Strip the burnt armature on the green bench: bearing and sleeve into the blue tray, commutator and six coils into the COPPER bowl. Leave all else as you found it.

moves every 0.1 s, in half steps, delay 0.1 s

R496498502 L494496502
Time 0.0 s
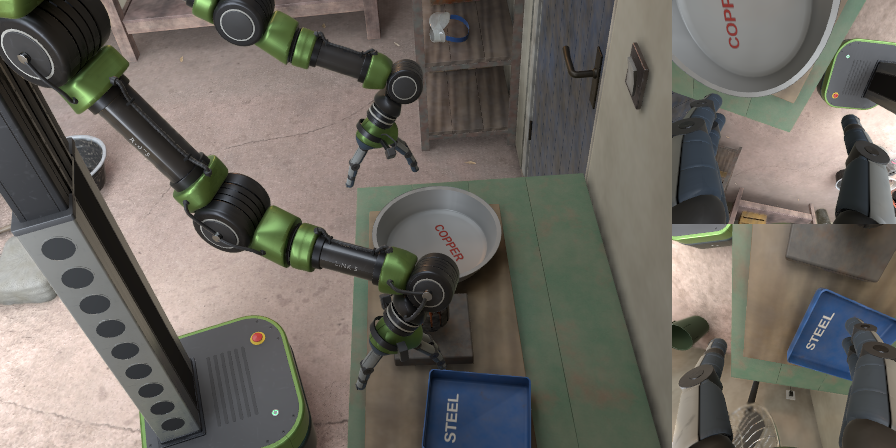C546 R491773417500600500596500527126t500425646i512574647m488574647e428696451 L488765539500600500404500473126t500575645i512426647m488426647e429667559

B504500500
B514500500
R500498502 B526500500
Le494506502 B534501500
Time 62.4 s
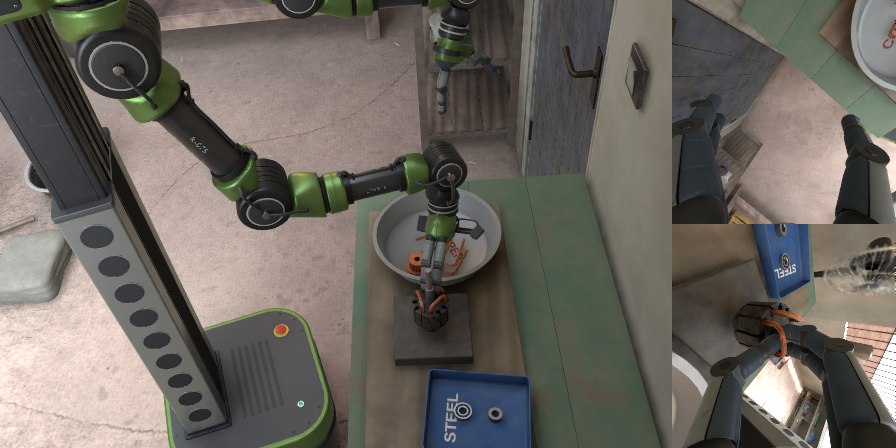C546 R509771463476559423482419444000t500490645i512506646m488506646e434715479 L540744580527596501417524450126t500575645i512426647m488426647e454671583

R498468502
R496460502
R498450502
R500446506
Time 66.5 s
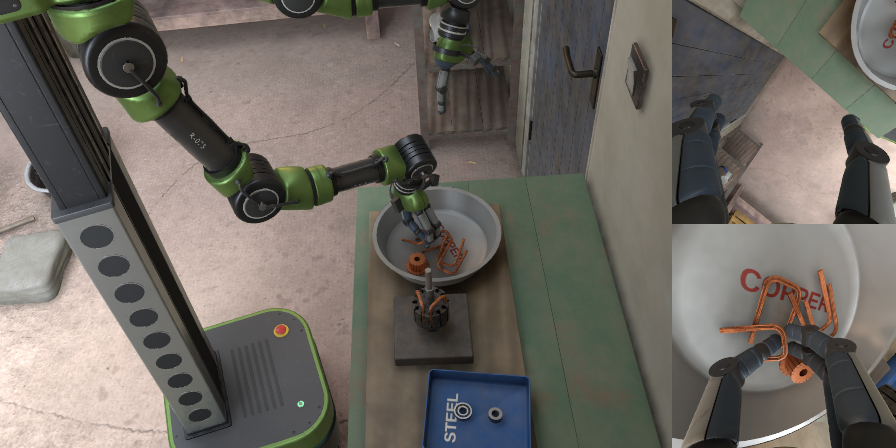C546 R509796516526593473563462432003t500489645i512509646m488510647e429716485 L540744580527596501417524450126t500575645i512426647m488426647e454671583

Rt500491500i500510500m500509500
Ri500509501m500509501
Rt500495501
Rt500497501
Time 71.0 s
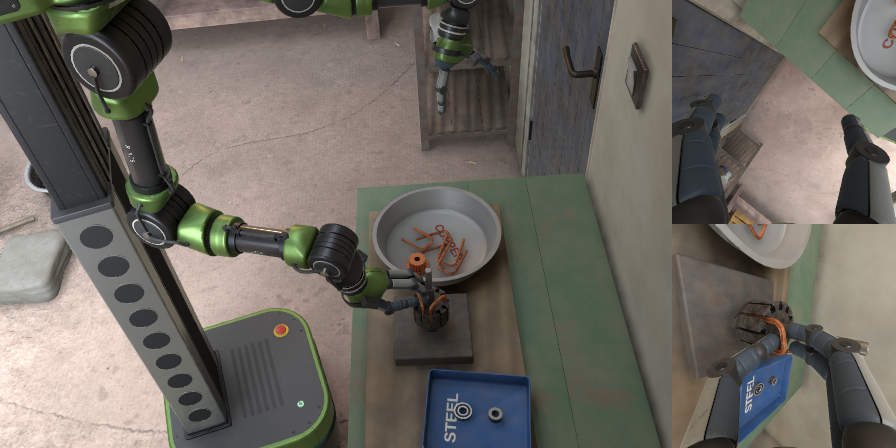C546 R501771456579559518558419513009t500486645i512512646m488512647e386720478 L540744580527596501417524450126t500575645i512426647m488426647e454670583

R502500500m500495500
Rt500499500i500495500m500494500
R500500500t500504498i500497499m500496498
Rt500513494i500491496m500491496
Rt500521489i500486493m500486492
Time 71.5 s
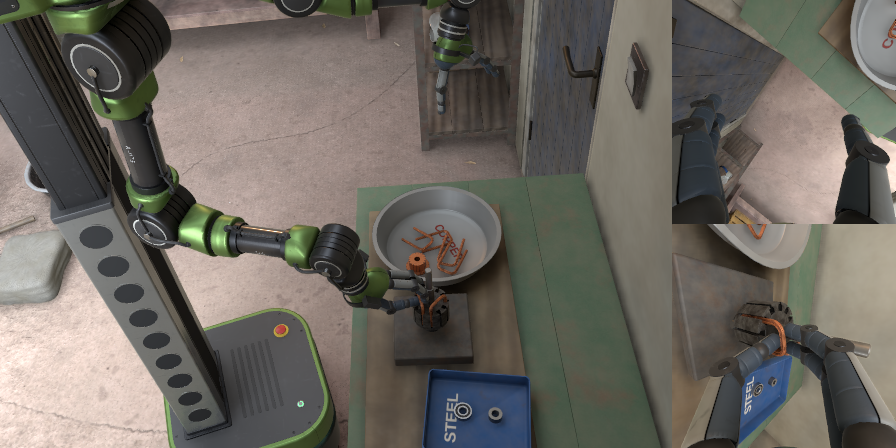C546 R501771456579559518558419513002t500489645i512508647m488508647e386720478 L540744580527596501417524450126t500575645i512426647m488426647e454670583

Rt500522488i500485492m500484492
Rt500521489i500484492m500484492
R496490500
R496484500t500520490
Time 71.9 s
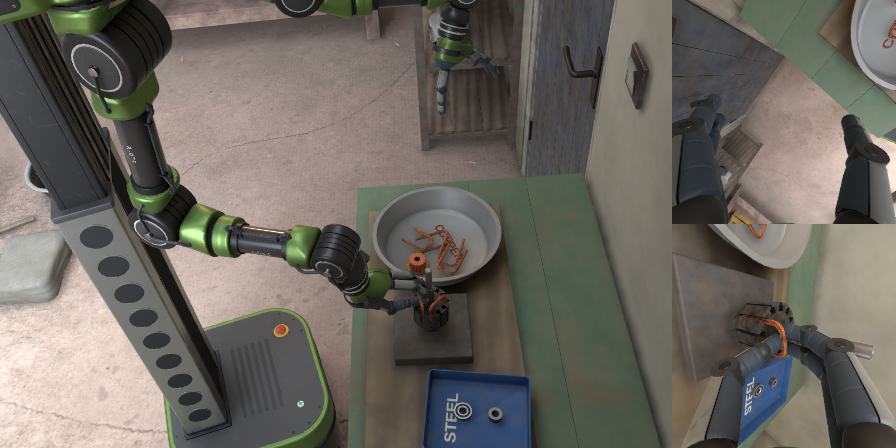C546 R502772456579559518558419513000t500491644i512507646m488507646e386720478 L540744580527596501417524450126t500575645i512426647m488426647e454670583

R496476500
R498466500
R496456500
R496450500
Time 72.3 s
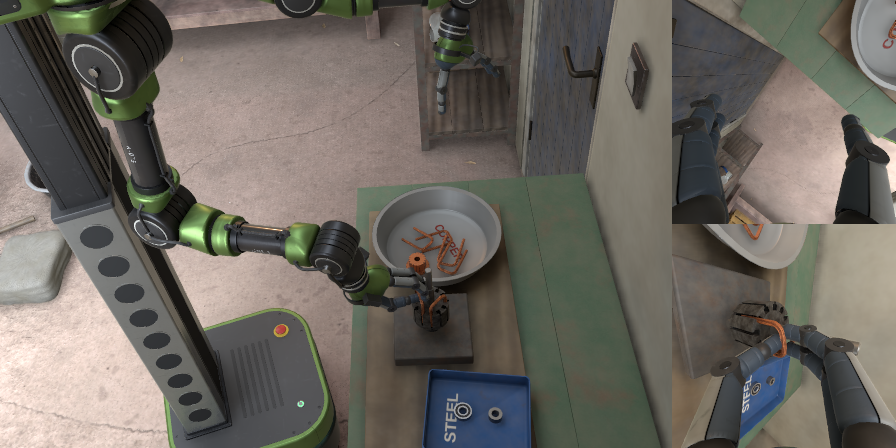C546 R502768456579559518558419513000t500491645i512507646m488506646e386720478 L540744580527596501417524450126t500575645i512426647m488426647e454670583

R494446500
R490452500
R490468500
hold
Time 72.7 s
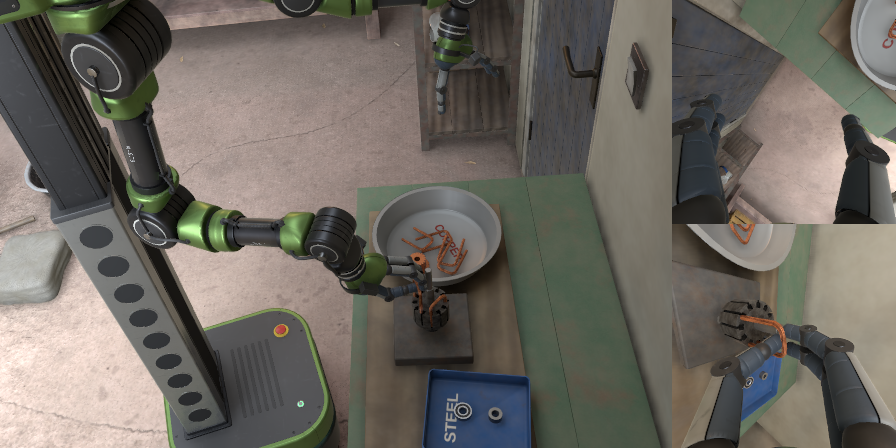C546 R501759456579559518558419513000t500491645i512507646m488507646e386720478 L540744580527596501417524450126t500575645i512426647m488426647e454670583

hold
hold
hold
R484484510500492502500t500517491i500488494m500487493
R472472521498482506500t500515493i500489495m500488495
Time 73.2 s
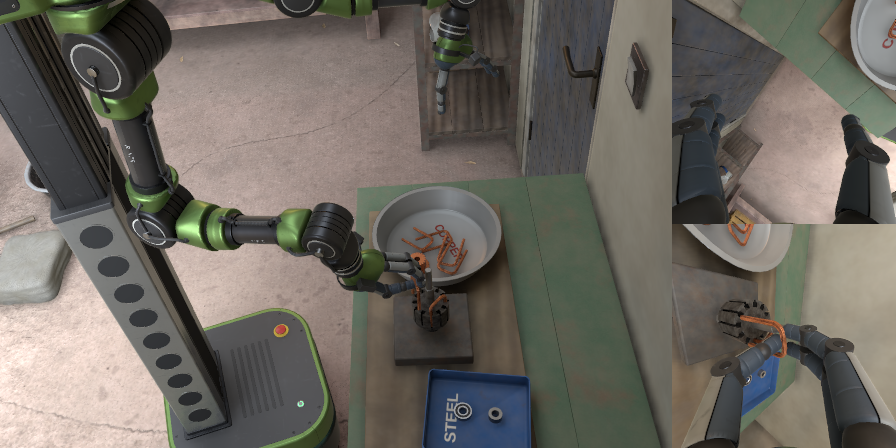C546 R500758456579559518558419513000t500491645i512507646m488507646e385720478 L540744580527596501417524450126t500575645i512426647m488426647e454670583

R469466535494472510500t500514493i500490495m500489495
R475474550492464514500t500512494m500490495
R487486564490460516500t500512495i500491496
R497496572488458516500t500511495m500490496
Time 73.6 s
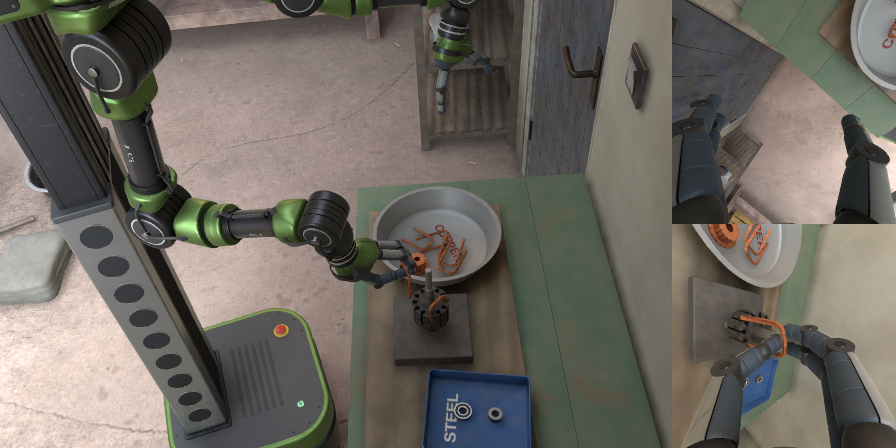C546 R495753463571565529559424526000t500491644i512508646m488507646e386720477 L540744580527596501417524450126t500575645i512426647m488426647e454670583

R506506580488458516500m500491496
R514516586486458516500
R524526592486458516500t500510496
R530536595484460516500i500492497
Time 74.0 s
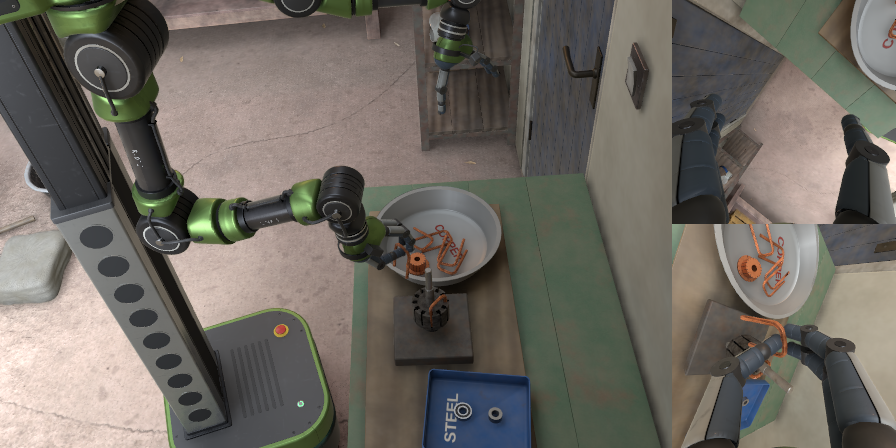C546 R497755478555574539557433547000t500491645i512508646m488507646e394721473 L540744580527596501417524450126t500575645i512426647m488426647e454670583

R536542595484460518500
R540546595484460518500
R542550591484460518500
R542552587484460516500
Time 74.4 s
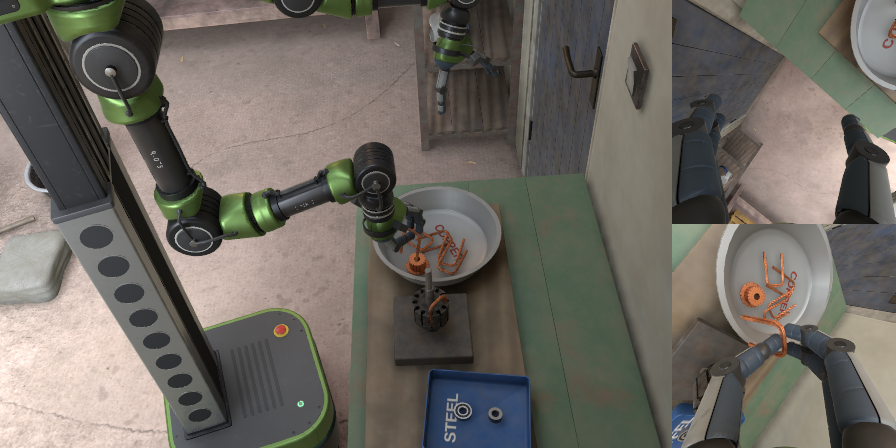C546 R503763494536583542550444567000t500491645i512508646m488507646e409721474 L540744580527596501417524450126t500575645i512426647m488426647e454670583

R540554583482460516500
R541556577482462514500
R537560571484464512500
R531564565486470508500
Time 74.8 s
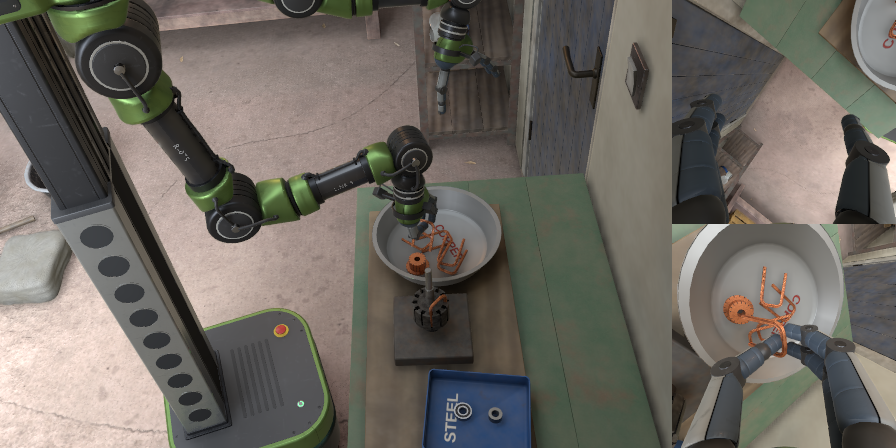C546 R511774509518590539536457583000t500491645i512508646m488507646e425718480 L540744580527596501417524450126t500575645i512426647m488426647e454671583

R521564554492480506500
R513560542
R509554534
R507548530500500498500
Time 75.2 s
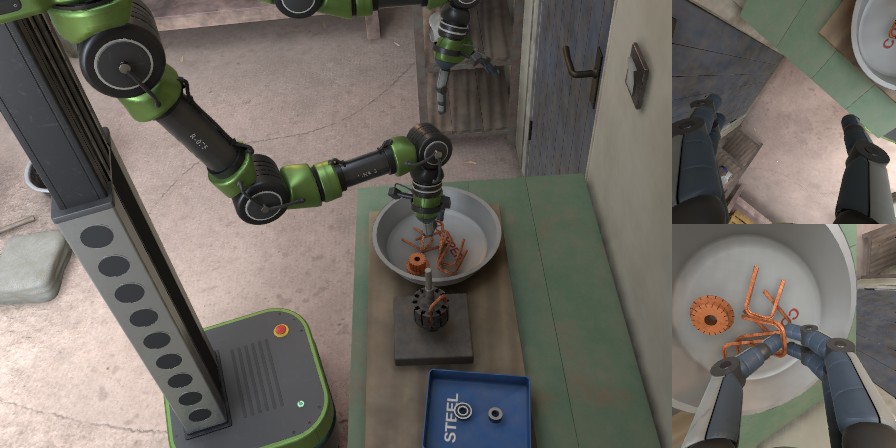C546 R515785518510593536528462588000t500491645i512508646m488507646e433715485 L540744580527596501417524450126t500575645i512426647m488426647e454671583

R508544526
R506540524
R504534522t500509496i500490495
R502528518t500506497i500492496m500493497
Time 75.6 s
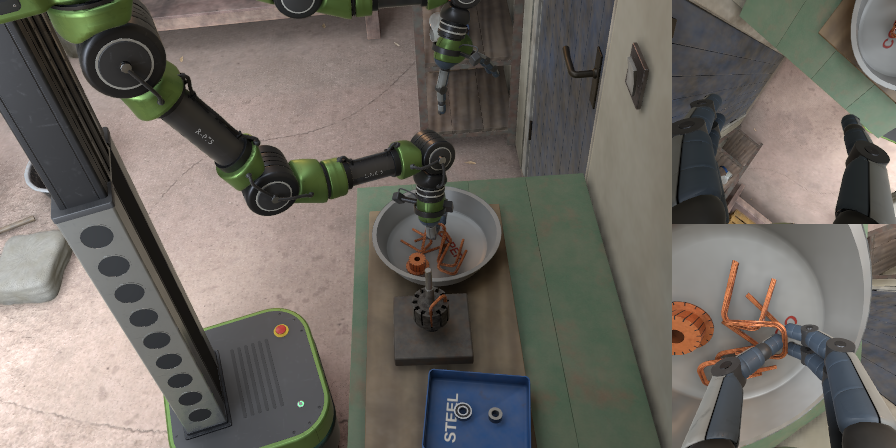C546 R516794523511593536528462588000t500492644i512509647m488508646e437713488 L540744580527596501417524450126t500575645i512426647m488426647e454671583

R502516512t500502500i500497499m500497499
Rt500499501i500501500m500501500
Rt500497501i500502500m500502500
R498498500t500496500i500503500m500504500
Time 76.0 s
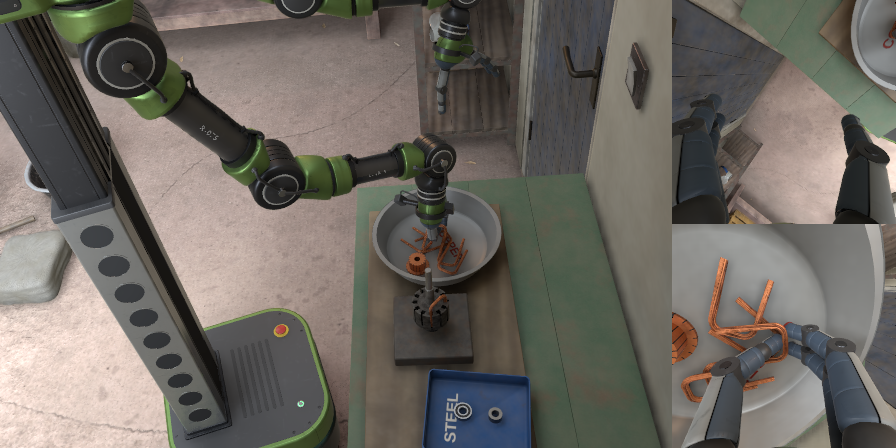C546 R517797525511593536528462588001t500491645i512510647m488509647e439712489 L540744580527596501417524450126t500575645i512426647m488426647e454671583

Rt500495500i500504500m500504500
Rt500491500i500509500m500510500
Rt500492501
hold
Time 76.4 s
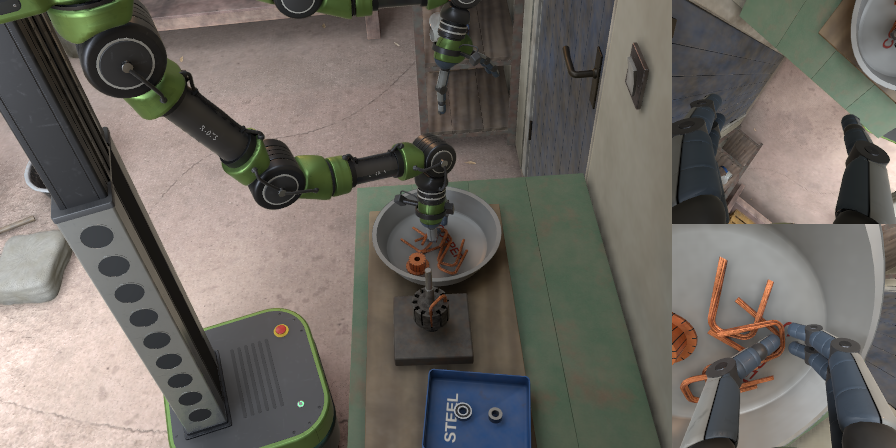C546 R517797525511593536528462588014t500484645i512516647m488515647e439712489 L540744580527596501417524450126t500575645i512426647m488426647e454671583

Rt500497500
Rt500498500
hold
hold
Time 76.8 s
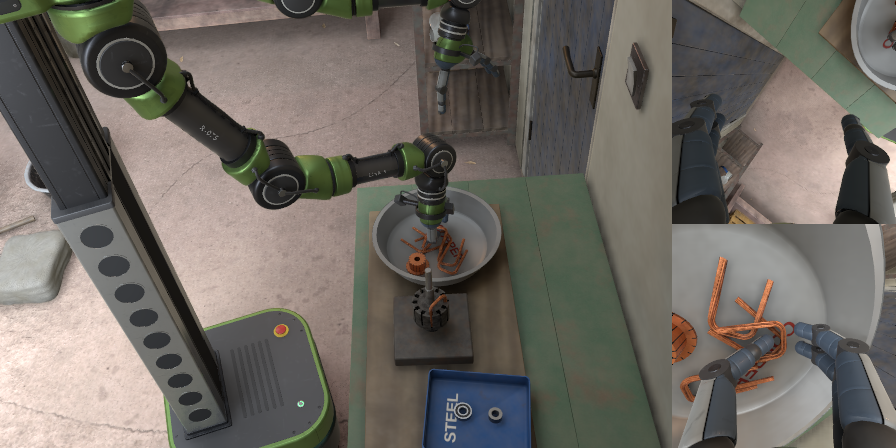C546 R517797525511593536528462588023t500479645i512520647m488520647e439712489 L540744580527596501417524450126t500575645i512426647m488426647e454671583

hold
hold
R494482488
R490464476
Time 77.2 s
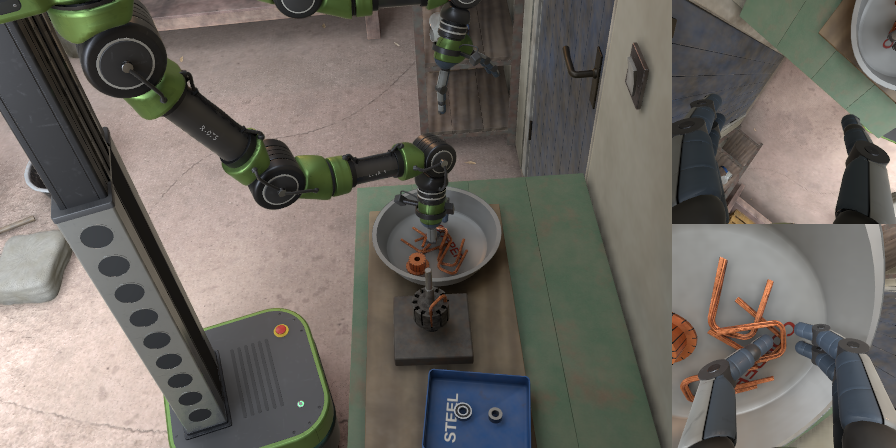C546 R517796525511593536528462588023t500479645i512520647m488520647e438712488 L540744580527596501417524450126t500575645i512426647m488426647e454671583

R495442458504492498500
R503430446508484498500t500504500i500495500m500496500
R511424432514474496500t500505500i500494500m500495500
R519428422518468496500t500505500m500495500
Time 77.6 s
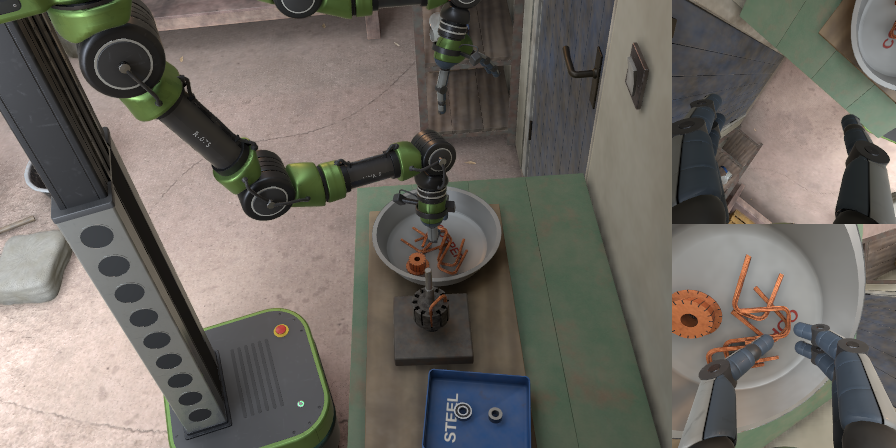C546 R517785516509591541520458588018t500482645i512517647m488517647e433715483 L540744580527596501417524450126t500575645i512426647m488426647e454671583

R522432412520464496500t500501500i500499500m500499500
R526434404520462496500t500504499i500496499m500497499
R526436396520460498500t500502500i500498500m500498500
R526440392520460498500t500504499i500496499m500497499
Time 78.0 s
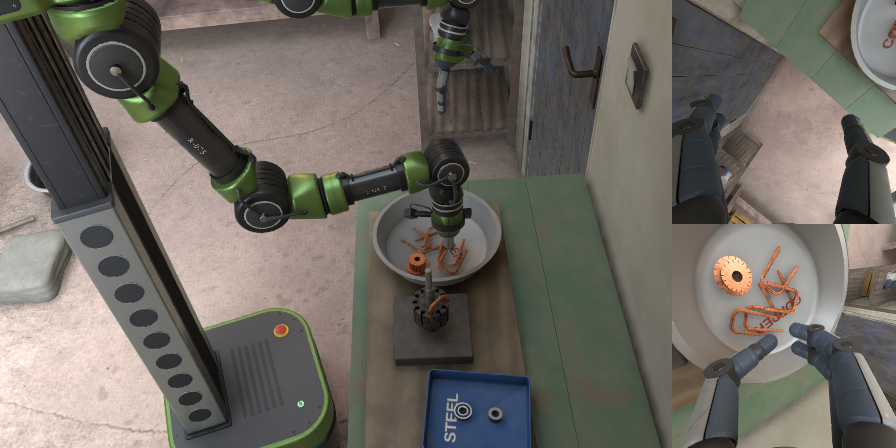C546 R522773500500585553499447585011t500486645i512513647m488514646e435715476 L540744580527596501417524450126t500575645i512426647m488426647e454671583

R522444388520460500500t500506497i500494498m500494498
R518450384520462502500t500500501i500501500m500499500
R512458384518462504500t500498501m500501501
R506466386518462504500i500503501
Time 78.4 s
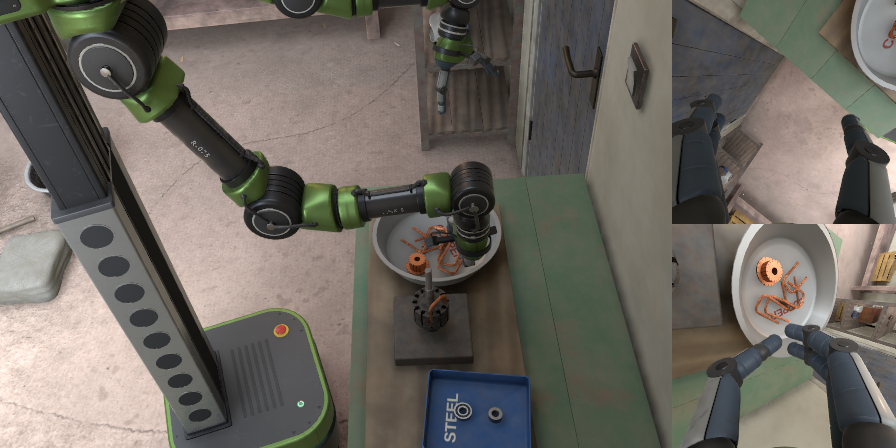C546 R525764480485577562481436575007t500487645i512511646m488511646e444711468 L540744580527596501417524450126t500575645i512426647m488426647e454671583

R500474390518460506500
R494482396518460506500
R486492404518460508500
R480502414518462510500
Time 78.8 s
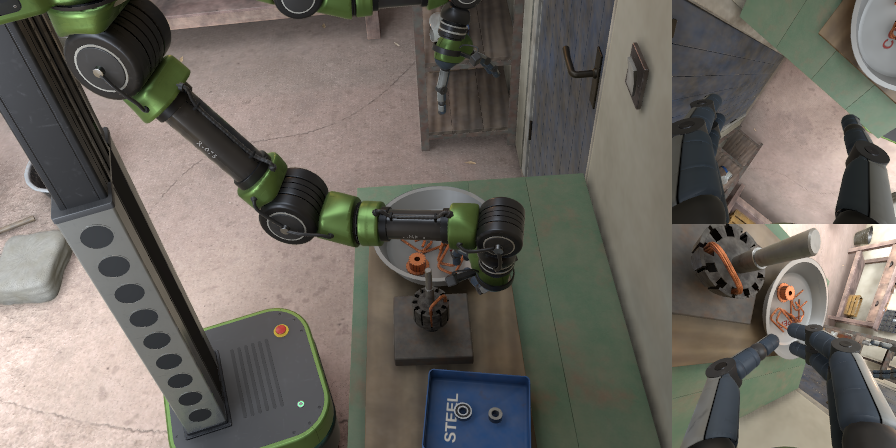C546 R525761461466569564467427560009t500486645i512512646m488513647e454704458 L540744580527596501417524450126t500575645i512426647m488426647e454671583

R471510427516464510500
R467518441514466510500
R467522463510472508500
R470520481506480506500
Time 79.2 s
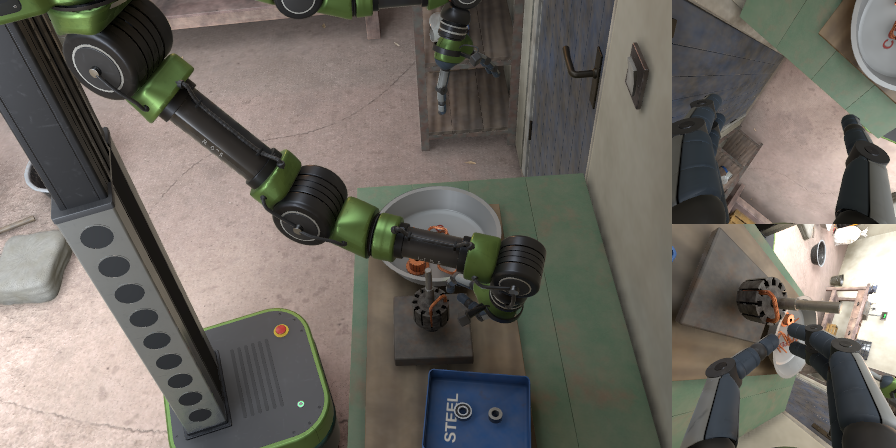C546 R520764449449560562461420546009t500486645i512512646m488513647e461696451 L540744580527596501417524450126t500575645i512426647m488426647e454671583

R474516496
R480514500
R486508502
hold
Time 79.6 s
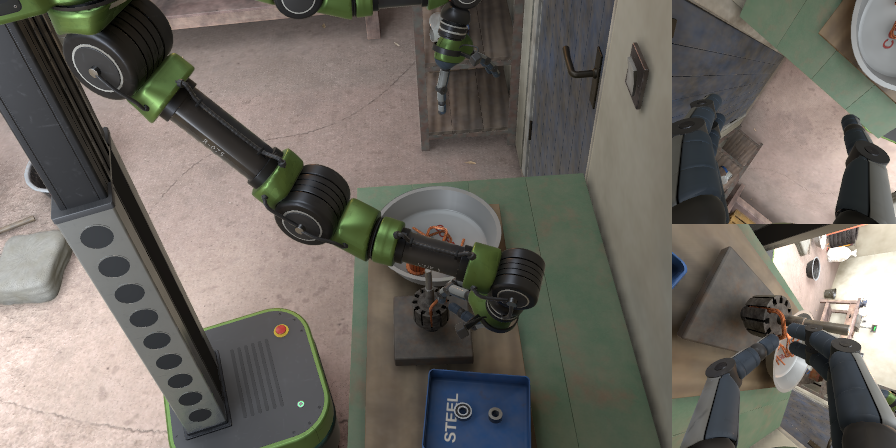C546 R516767448445558560461419543009t500486645i512512646m488513647e461696451 L540744580527596501417524450126t500575645i512426647m488426647e454671583

hold
hold
R488504508
R480510516498498500500
R474514522
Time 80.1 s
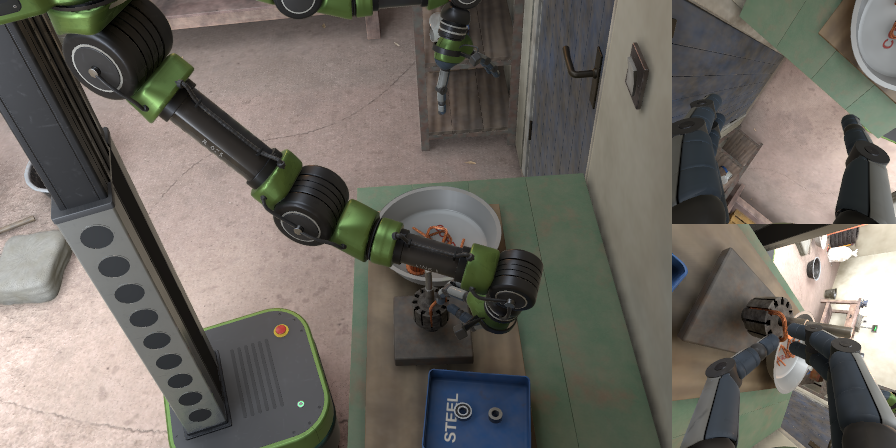C546 R515767449445558560461419543009t500486645i512512646m488513647e459698452 L540744580527596501417524450126t500575645i512426647m488426647e454671583

R478512522
R482512518
R484510514
R490506510
